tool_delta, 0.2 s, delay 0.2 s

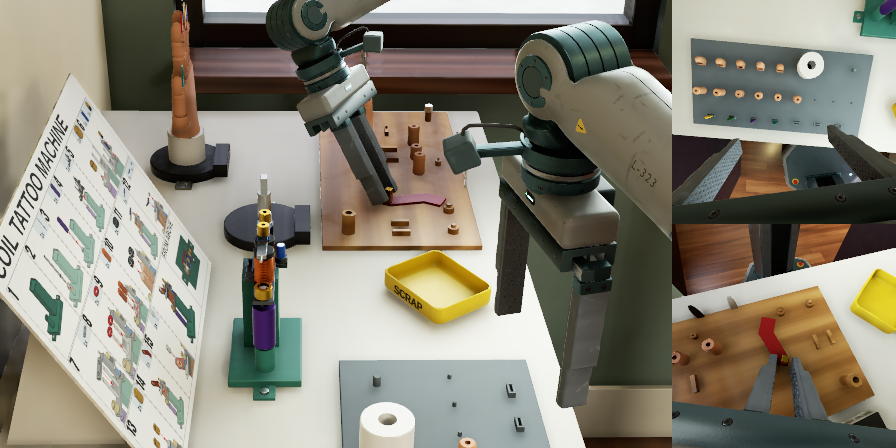R 74 741 1366, 45 86 -22, -44 -1 -90, 21. L 187 589 804, 0 100 0, -26 0 97, 128. Base. Camera 767, 1 50 86, 100 -1 0

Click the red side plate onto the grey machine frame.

R500500500501499500496 L500500500500500500500 B500500500
